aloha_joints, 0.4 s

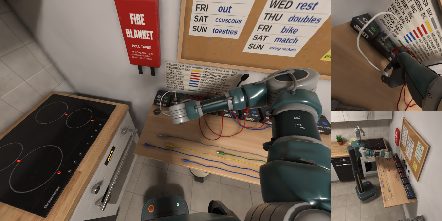R joints 90 40 -120 118 37 -83 109, 502 -150 978, 0 -17 -99, 94 -33 6, 4, tips 15 33 124, 16 61 125, 7 44 66, -10 42 59, -21 41 53. Torso joints 823. Base. Head -7 52. Camera 129 -13 1538, 62 -7 -79, -12 -99 0
[1.574, 0.702, -2.096, 2.051, 0.643, -1.456, 1.897, 0.05, 0.015, 0.033, 0.124, 0.016, 0.061, 0.125, 0.007, 0.044, 0.066, -0.010, 0.042, 0.059, -0.021, 0.041, 0.053, 0.823, 0.000, 0.000, 0.000, -0.121, 0.900]

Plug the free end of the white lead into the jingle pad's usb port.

[1.661, 0.770, -2.145, 1.996, 0.495, -1.258, 1.748, 0.00, 0.016, 0.035, 0.123, 0.016, 0.058, 0.124, 0.007, 0.044, 0.067, -0.010, 0.042, 0.060, -0.021, 0.041, 0.054, 0.823, 0.000, 0.000, 0.000, -0.120, 0.900]
